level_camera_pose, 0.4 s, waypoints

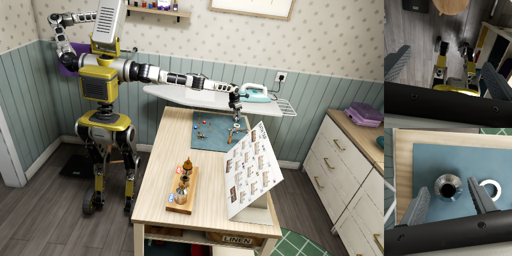R 407 790 1487, 35 93 9, 25 0 -97, 59. L -528 494 1707, 0 100 0, 99 0 -13, 110. Base. Camera 852, 6 53 84, 99 -11 0
R602698622535593509525500403059 L368624677500600500599500487110 B500500500

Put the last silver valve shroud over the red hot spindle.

R602705622535593509525500403059
